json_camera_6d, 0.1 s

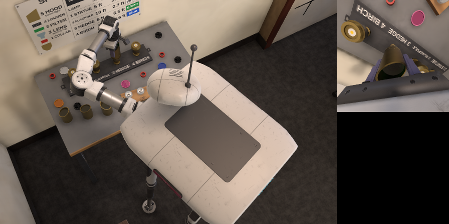R -288 -334 1874, -5 41 91, -25 88 -41, 56. Base. Camera 1719, 5 -41 -91
{"arm": {"position": [-0.288, -0.334, 1.874], "rotation": [0.966, 0.249, -0.064, -0.253, 0.876, -0.411], "gripper": 0.056}, "base": [0.000, 0.000, 0.000]}

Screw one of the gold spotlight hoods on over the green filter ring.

{"arm": {"position": [-0.288, -0.334, 1.876], "rotation": [0.747, 0.616, -0.250, -0.664, 0.668, -0.337], "gripper": 0.047}, "base": [0.000, 0.000, 0.000]}
